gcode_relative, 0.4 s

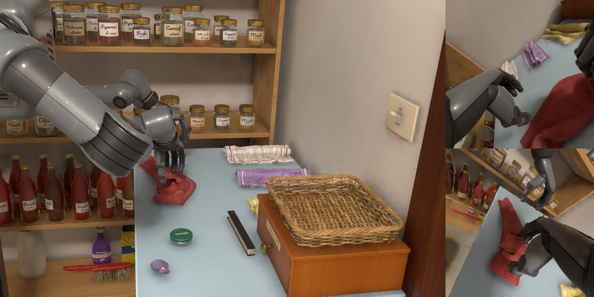R 407 87 74, 3 3 -100, 31 95 4, 55, tips 17 11 123, 27 82 124, 6 83 124, -16 83 121. L 438 277 103, 9 0 -100, -99 -8 -9, 49, tips 16 -14 123, 27 -80 124, 6 -80 124, -16 -80 121. Base. Camera 342 -1144 630, 17 92 -36, 99 -16 4

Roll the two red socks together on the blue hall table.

T1 G91 G1 X-4.6 Y-12.7 Z-0.3 A9.6 B-3.3 C-0.3 S61.1
T1 M100 (thumb) -0.1 -2.3 0.0
T1 M100 (index) 0.1 1.5 0.0
T1 M100 (middle) 0.0 1.8 0.0
T1 M100 (ring) -0.2 1.8 0.0
T2 G91 G1 X0.0 Y0.0 Z0.0 A0.0 B0.0 C0.0 S49.5
